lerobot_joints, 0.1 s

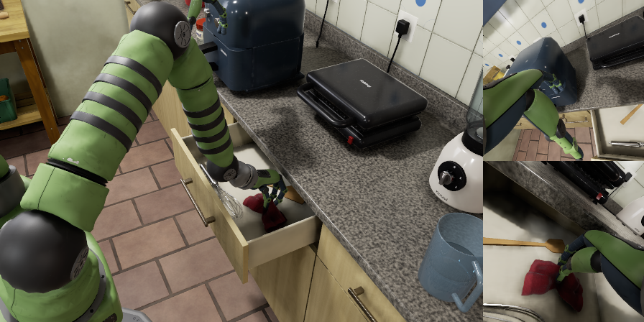R joints -31 65 -31 115 33 -34 3, 641 -178 34, 15 -6 -99, 93 -33 16, 3, tips 14 32 146, 23 50 144, 6 52 145. L joints -18 26 -1 93 -46 37 43, 699 131 417, 0 0 -100, -100 0 0, 118, tips 15 27 141, 23 -110 144, 6 -110 144. Torso joints 476. Camera -8 -707 893, 55 54 -64, 70 -71 0
{"right_j1.pos": -31.2, "right_j2.pos": 64.9, "right_j3.pos": -31.2, "right_j4.pos": 115.2, "right_j5.pos": 33.0, "right_j6.pos": -33.7, "right_j7.pos": 3.0, "right_grip.pos": 3, "right_thumb_x.pos": 13.9, "right_thumb_y.pos": 32.3, "right_thumb_z.pos": 145.9, "right_index_x.pos": 23.2, "right_index_y.pos": 49.7, "right_index_z.pos": 143.8, "right_middle_x.pos": 6.3, "right_middle_y.pos": 51.8, "right_middle_z.pos": 144.6, "left_j1.pos": -18.1, "left_j2.pos": 26.1, "left_j3.pos": -1.0, "left_j4.pos": 93.0, "left_j5.pos": -46.2, "left_j6.pos": 37.1, "left_j7.pos": 42.5, "left_grip.pos": 100, "left_thumb_x.pos": 15.1, "left_thumb_y.pos": 27.5, "left_thumb_z.pos": 140.9, "left_index_x.pos": 23.2, "left_index_y.pos": -110.2, "left_index_z.pos": 143.8, "left_middle_x.pos": 6.1, "left_middle_y.pos": -110.3, "left_middle_z.pos": 143.7, "t1.pos": 476.2}

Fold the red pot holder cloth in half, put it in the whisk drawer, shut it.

{"right_j1.pos": -30.5, "right_j2.pos": 67.4, "right_j3.pos": -30.6, "right_j4.pos": 114.5, "right_j5.pos": 32.7, "right_j6.pos": -38.5, "right_j7.pos": 4.4, "right_grip.pos": 0, "right_thumb_x.pos": 15.9, "right_thumb_y.pos": 41.3, "right_thumb_z.pos": 145.9, "right_index_x.pos": 22.2, "right_index_y.pos": 45.7, "right_index_z.pos": 141.8, "right_middle_x.pos": 6.3, "right_middle_y.pos": 47.7, "right_middle_z.pos": 142.6, "left_j1.pos": -18.1, "left_j2.pos": 26.1, "left_j3.pos": -1.0, "left_j4.pos": 93.0, "left_j5.pos": -46.2, "left_j6.pos": 37.1, "left_j7.pos": 42.5, "left_grip.pos": 100, "left_thumb_x.pos": 15.1, "left_thumb_y.pos": 27.5, "left_thumb_z.pos": 140.9, "left_index_x.pos": 23.2, "left_index_y.pos": -110.2, "left_index_z.pos": 143.8, "left_middle_x.pos": 6.1, "left_middle_y.pos": -110.3, "left_middle_z.pos": 143.7, "t1.pos": 476.3}
